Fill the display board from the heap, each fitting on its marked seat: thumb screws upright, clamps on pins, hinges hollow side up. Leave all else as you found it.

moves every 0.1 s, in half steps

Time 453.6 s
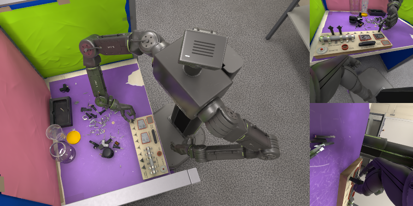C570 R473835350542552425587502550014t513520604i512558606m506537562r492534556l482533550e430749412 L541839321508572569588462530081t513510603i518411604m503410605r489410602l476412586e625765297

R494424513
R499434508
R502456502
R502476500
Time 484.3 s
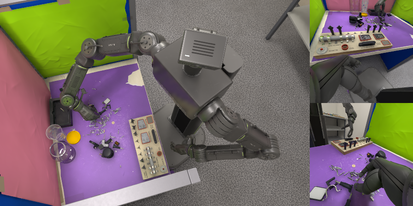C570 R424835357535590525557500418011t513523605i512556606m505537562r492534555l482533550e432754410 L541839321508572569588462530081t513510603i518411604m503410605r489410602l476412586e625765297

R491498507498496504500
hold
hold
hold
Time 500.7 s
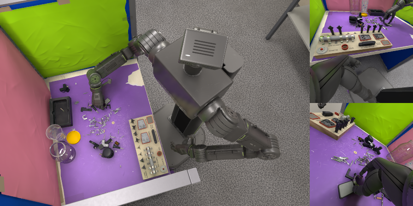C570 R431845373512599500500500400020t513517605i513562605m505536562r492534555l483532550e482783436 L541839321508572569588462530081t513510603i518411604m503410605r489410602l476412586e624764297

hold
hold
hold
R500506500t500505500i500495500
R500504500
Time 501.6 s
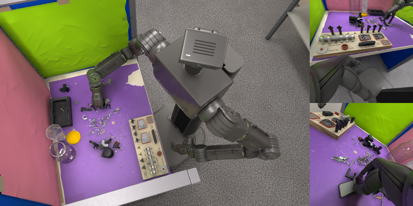C570 R431845373512599500500500400014t513519605i513555606m505536562r492534555l483532550e482783436 L541839321508572568588462530081t513510603i518411604m503410605r489410602l476412586e624765297

Rt500503499i500498499
R502504500t500507498i501494498m500500499r500500499l500500499
R502500500m500500497r500500498l500500498
R502494500
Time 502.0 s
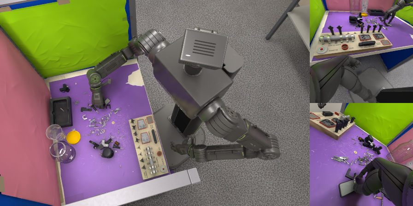C570 R431845373512599500500500400012t513521604i513554605m505537561r492534554l482533549e482783436 L541839321508572568588462530081t513510603i518411604m503410605r489410602l476412586e625765297

R500482500m500500497r500500497l500500498
R500472500m500500497l500500498
R500464500
R502462500
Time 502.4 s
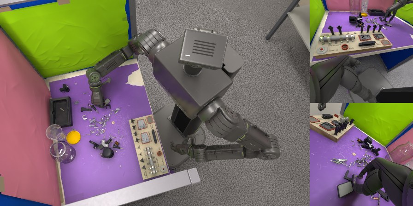C570 R431841373511599500500500400012t513521604i513554605m505537557r492534552l482533547e482782437 L541839321508572569588462530081t513510603i518411604m503410605r489410602l476412586e625764297

R502470500r499501499l500501499
hold
R500492500
hold
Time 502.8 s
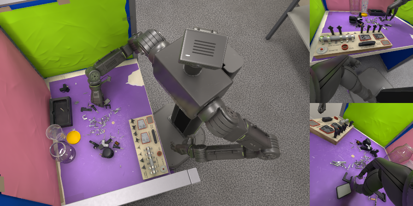C570 R431838373512599500500500400012t513521604i513554605m505537557r491535551l482534546e482781438 L541839321508572568588462530081t513510603i518411604m503410605r489410602l476412586e625764297

hold
hold
R504492480495500507500
R509486457490502515500
R517476427483506524500
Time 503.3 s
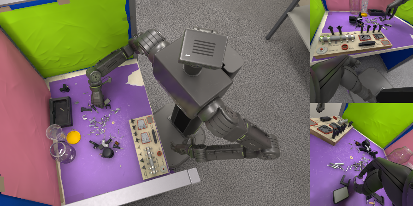C570 R431837370507600497500497400012t513521604i513554605m505537557r491535551l482534546e483782438 L541839321508572568588462530081t513510603i518411604m503410605r489410602l476412586e625764297

R523468404478508532500
R530462383471508541500e565536459
R532456367468506547500e573540446
R535454359464504552500e576542436
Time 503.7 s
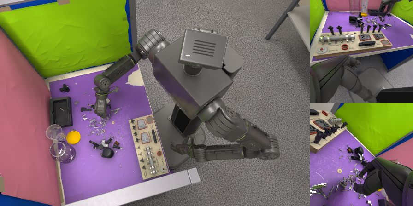C570 R435831351486598484498483401012t513521604i513554605m505537557r491535551l482534546e491786433 L541839321508572568588462530081t513510603i518411604m503410605r489410602l476412586e625765297

R537452355463502554500
R541456356463494556500
R545458356463486560500
R549464361466470563500
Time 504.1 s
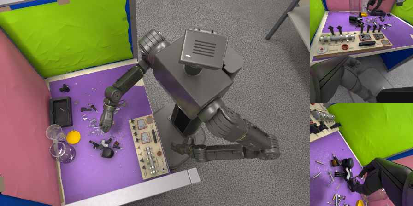C570 R440824329460584465509466407012t513521604i513554605m505537557r491535551l482534546e501792423 L541839321508572569588462530081t513510603i518411604m503410605r489410602l476412586e625765297

R553472371470456565500
R555488406483436558500e383482518
R552504448498422548500e339460537
R544522499516412536500e319438545
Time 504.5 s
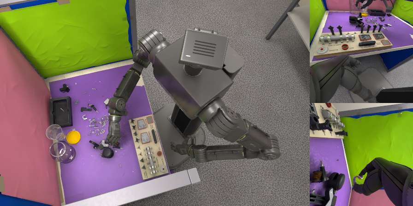C570 R449821313452567443549467419012t513521604i513554605m505537557r491535551l482534546e489791423 L541839321508572569588462530081t513510603i518411604m503410605r489410602l476412586e625764297

R536534536531410524500
R528544568545410515500
R524546585554410506500
R521546597560412501500
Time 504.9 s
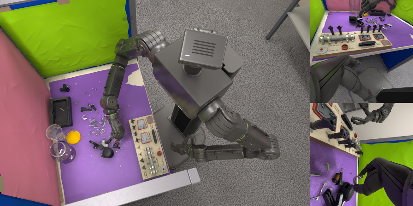C570 R454827321473576441583488446012t513521604i513554605m505537557r491535551l482534546e465781427 L541839321508572569588462530081t513510603i518411604m503410605r489410602l476412586e625764297

R516546605563416497500t501506499i500494499r500500499
R513546608565422494500
R510548606565428494500e438470464
R509550594559440493500e442472459
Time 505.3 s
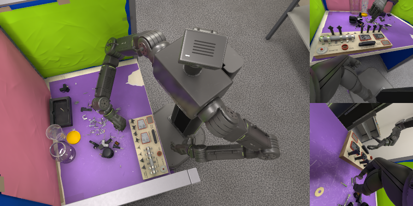C570 R458835337495592462598498482012t513521604i513554606m505536557r491534550l482534546e454775425 L541839321508572569588462530081t513510603i518411604m503410605r489410602l476412586e625765297

R505554577549452494500e447474457
R502554555535470496500e458480463
R498550534e471486470
R500534516e484492482
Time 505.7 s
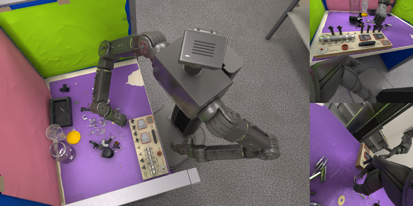C570 R459844345502598479600498498012t513521604i513554606m505536557r491534550l482534546e447772419 L541839321508572569588462530081t513510603i518411604m503410605r489410602l476412586e625765297

R499518508
hold
hold
hold
Rt500504500i501495499
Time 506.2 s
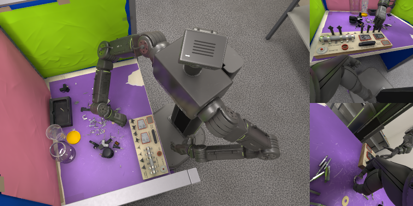C570 R459845346502598480600498498012t513521604i513554606m505536557r491534550l482534546e446771417 L541839321508572569588462530081t513510603i518411604m503410605r489410602l476412586e625765297

Rt500501500i500498500
Rt500499500i500501500
Ri500502500
Rt500498500i500502500
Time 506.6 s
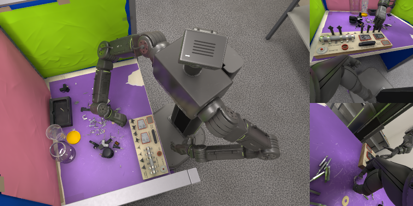C570 R458845346502598480600498498014t513519605i513556606m505536557r491534550l482534546e446771417 L541839321508572569588462530081t513510603i518411604m503410605r489410602l476412586e625765297

Rt500498500i500503500
Rt500494500i500507500m500500501r500500501l500500501
Ri500508500m500500502r500500502
Rt500497500m500501503l500499503
